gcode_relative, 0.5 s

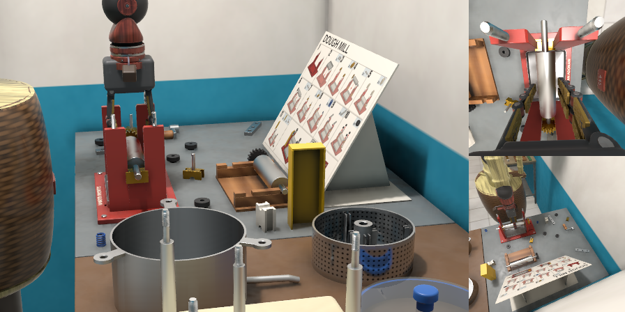R 352 -17 95, 0 0 -100, -99 10 0, 51. Camera 126 -1412 523, 28 91 -30, 95 -30 -1

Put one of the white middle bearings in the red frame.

G91 G1 X-0.2 Y3.7 Z66.1 A-0.1 B0.0 C-6.4 S38.0
